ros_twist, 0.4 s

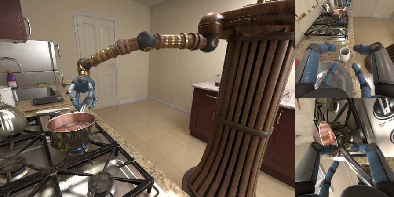R 856 -480 1074, 29 67 -68, -89 -8 -46, 64, tips 0 -42 179, 41 0 179, 0 41 179, -43 0 179. L 806 408 1170, 5 -87 -50, -68 -39 62, 79, tips 0 50 179, 49 0 179, 0 -49 179, -50 0 179. Camera 1064 300 1353, -62 -73 -30, -77 64 3

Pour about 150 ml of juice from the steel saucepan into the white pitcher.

right_twist: {linear: {x: 0.010, y: 0.015, z: -0.057}, angular: {x: 0.00, y: 0.00, z: 0.00}}
right_gripper: {position: 0.048}
right_thumb: {thumb_x: 0.000, thumb_y: 0.015, thumb_z: 0.000}
right_index: {index_x: -0.020, index_y: 0.000, index_z: 0.000}
right_middle: {middle_x: 0.000, middle_y: -0.020, middle_z: 0.000}
right_ring: {ring_x: 0.014, ring_y: 0.000, ring_z: 0.000}
left_twist: {linear: {x: 0.001, y: -0.001, z: 0.000}, angular: {x: 0.00, y: 0.00, z: 0.00}}
left_gripper: {position: 0.079}
left_thumb: {thumb_x: 0.000, thumb_y: 0.000, thumb_z: 0.000}
left_index: {index_x: 0.000, index_y: 0.000, index_z: 0.000}
left_middle: {middle_x: 0.000, middle_y: 0.000, middle_z: 0.000}
left_ring: {ring_x: 0.000, ring_y: 0.000, ring_z: 0.000}
